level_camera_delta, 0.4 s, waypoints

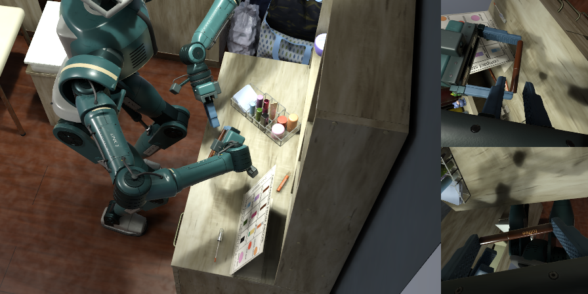R 9 1591 960, -25 74 62, -46 48 -75, 102. L -6 1551 1017, 30 67 -68, -21 74 63, 26. Base. Camera 1722, 1 86 52, 100 -1 0

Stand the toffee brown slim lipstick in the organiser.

R494501499504498503488 L500500501500500500500 B500500500
